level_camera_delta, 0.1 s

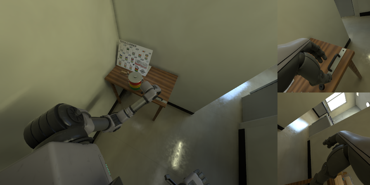R 318 727 -171, 44 88 -19, 78 -27 56, 96, tips 15 -12 123, 26 105 124, 5 106 125, -16 106 122, -40 102 103. L 149 736 395, 0 100 0, -84 0 -55, 40, tips 15 -19 124, 23 -74 125, 5 -74 125, -11 -40 65, -27 -38 59. Base. Head 55 60. Camera 883, 0 87 50, 100 0 0

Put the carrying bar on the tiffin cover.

Rt500500500 L503503502500497500499t500498500i500501500m500501500r500500499l500500499 B500500500
